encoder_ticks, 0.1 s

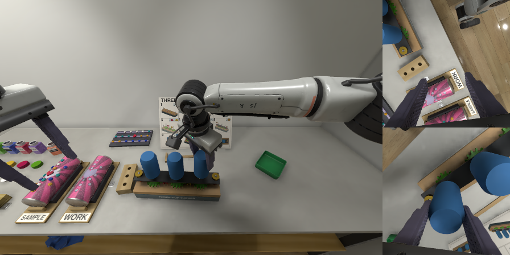R joints 104 3 -99 88 -85 89 -58, 446 20 200, 15 -13 -98, 62 79 -1, 56. L joints 133 84 -96 129 -61 115 -47, 270 350 328, 0 0 -100, -99 14 0, 69. Torso joints 391. Base. Head 10 38. Camera 155 14 573, 78 13 -61, 17 -99 0
3234,2085,920,3052,1084,3060,1384,56,3565,3004,959,3514,1352,3359,1518,69,391,0,0,2048,2157,2479

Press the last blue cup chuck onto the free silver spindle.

3221,2085,908,3056,1072,3046,1390,46,3565,3004,959,3514,1352,3359,1518,69,391,0,0,2048,2155,2480
